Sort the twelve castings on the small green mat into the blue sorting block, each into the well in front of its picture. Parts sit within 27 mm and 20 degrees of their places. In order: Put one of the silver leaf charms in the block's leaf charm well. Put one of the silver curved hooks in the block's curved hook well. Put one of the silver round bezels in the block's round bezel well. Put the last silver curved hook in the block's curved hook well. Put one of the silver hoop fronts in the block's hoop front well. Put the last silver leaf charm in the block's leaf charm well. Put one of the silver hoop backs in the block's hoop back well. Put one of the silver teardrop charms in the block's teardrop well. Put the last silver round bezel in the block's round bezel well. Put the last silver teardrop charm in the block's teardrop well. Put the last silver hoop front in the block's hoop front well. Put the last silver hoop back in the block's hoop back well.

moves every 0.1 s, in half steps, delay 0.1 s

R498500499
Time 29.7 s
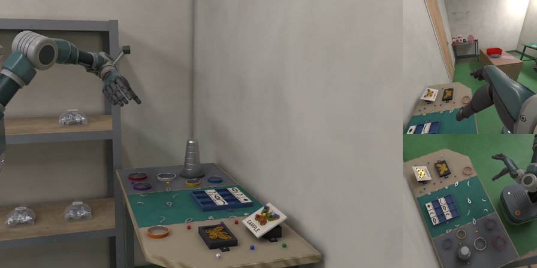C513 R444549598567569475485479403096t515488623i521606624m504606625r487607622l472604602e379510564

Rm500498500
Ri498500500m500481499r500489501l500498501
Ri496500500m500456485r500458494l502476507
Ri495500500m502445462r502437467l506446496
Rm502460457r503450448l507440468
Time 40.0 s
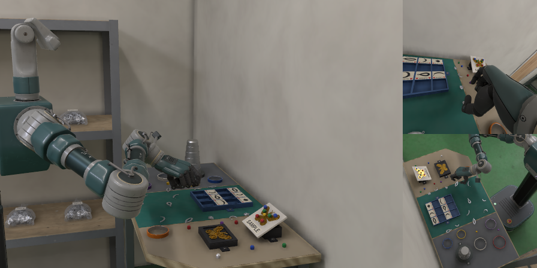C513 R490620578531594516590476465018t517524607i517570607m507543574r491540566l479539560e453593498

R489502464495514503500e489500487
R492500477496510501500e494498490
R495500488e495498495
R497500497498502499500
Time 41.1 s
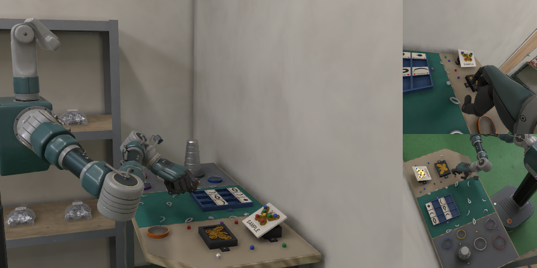C513 R488621569531595508586475455018t517524607i517570607m507543574r491540566l479539560e451593495

hold
R504524507498500508500
R513550512496500515500
R515568514492502531500
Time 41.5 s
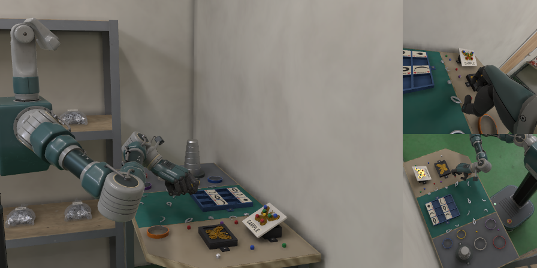C513 R488624570528596507587478455018t517524607i517570607m507543574r491540566l479539560e451594496

R512568509489502541500
R506558508490502537500
R501544502493500527500
R498528499496500514500
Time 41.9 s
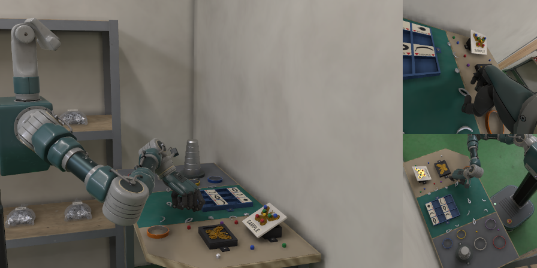C513 R490638572504600501589496455018t517524607i517570607m507543574r491540566l479539560e453598501

R498516499
R498508501500500500500
hold
hold
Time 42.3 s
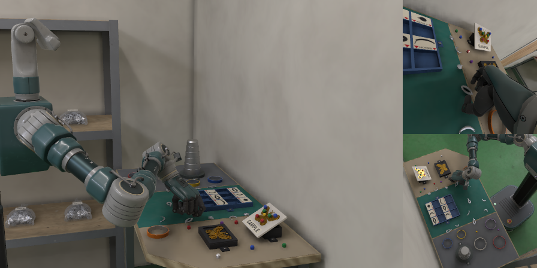C513 R490641572500600500589500455018t517524607i517570607m507543574r491540566l479539560e452600502

hold
R502508499500502500500
R505518495500504500500
R505522495e497498495
R501518498
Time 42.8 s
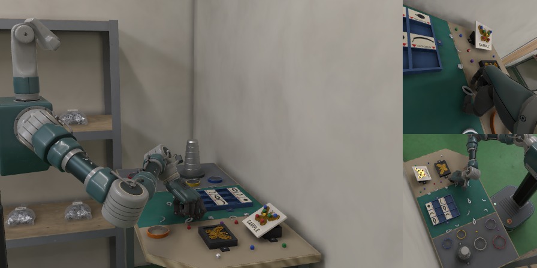C513 R491644571500600500589500454018t517524607i517570607m507543574r491540566l479539560e452600502

hold
R498504501
hold
R498500501
hold
Ri500500501
R498502501t501500500
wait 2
Rt500505500i500495501
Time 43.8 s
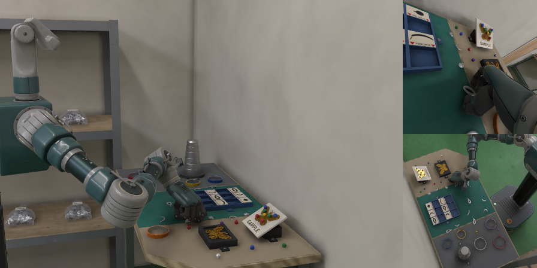C513 R491646571500600500589500453018t517524606i517570607m507543574r491540566l479539560e452600502

hold
hold
R495502503i501495500
Ri501495500
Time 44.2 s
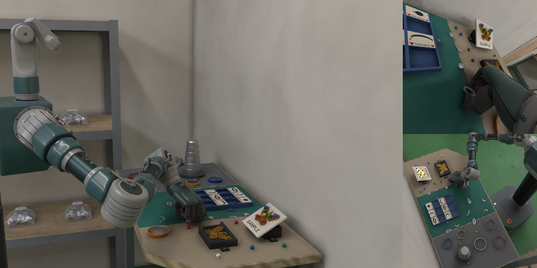C513 R492646571500600500588500453011t517528607i517566608m507543574r491540566l479539560e452600502

Rt501502500i501495500
R496500501t500503500i500495500
Rt500503500i500495500
Rt500503500i500495500
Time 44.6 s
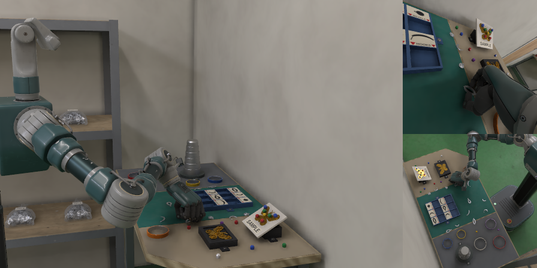C513 R491646571500600500589500454006t517531607i518560608m507543574r491540566l479539560e452600502

Rt500499499i500499499
Rt501502498i501497498m500500498r499500498l500500499
Rt501503498m500500497r500500497l500500497
R498494501i501496499m500500497r500500497
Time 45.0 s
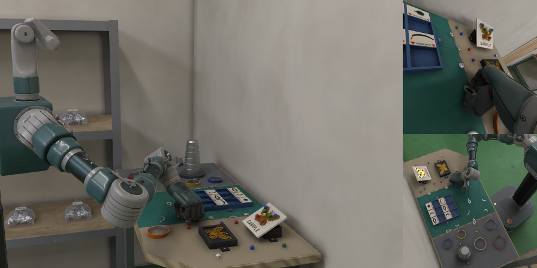C513 R491646571500600500589500454005t518531606i518560607m507543573r490540565l479539559e452600502

R498486501m500500497r500500497l500500497
R498476501503500490500m500500497r500500497
R499470502506500477500m500500497r500500497l501501498
R498466506509500467500m500500497r500500497l501501498
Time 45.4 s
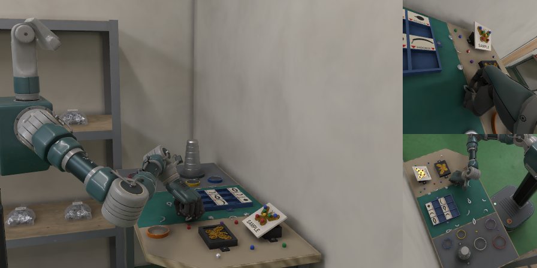C513 R491643571502600500589498454005t518532606i519560608m507544569r490540562l479539556e452600502

R501466511510500461500
R501474513509500467500t499502498i500495497m500500497r500501498l500500498
R500486508505500483500
hold
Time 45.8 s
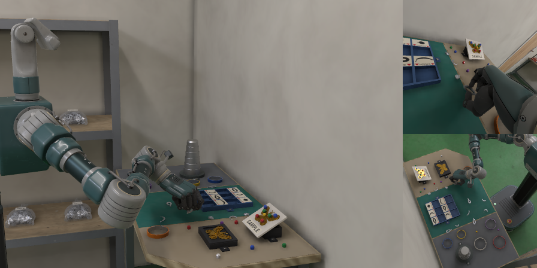C513 R493637573525597507586481453005t518532606i518560608m507544566r491540559l479540553e451600500

Rm500501499r499501499l500501499
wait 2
R509490521499494498500
R519482544499488496500
R532482573499474489500e523502537
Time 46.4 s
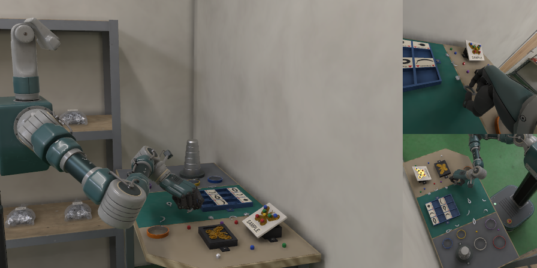C513 R494636575528596507586479454005t518532606i518560608m507544564r490541557l478541552e451600500

R540488589498462485500e523500537
R544492599495454486500e521500537
R544496599492450490500e519498536
R544498599490446491500
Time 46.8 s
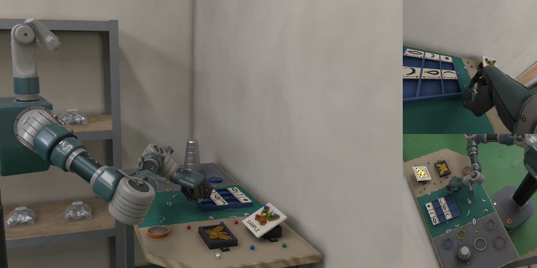C513 R502634592532594512593471476005t518532606i518560608m507544564r490541557l478541552e456601509

R545500597489446489500
R544502599489446489500
R543506596489450493500
R537508580495456511500e522480541
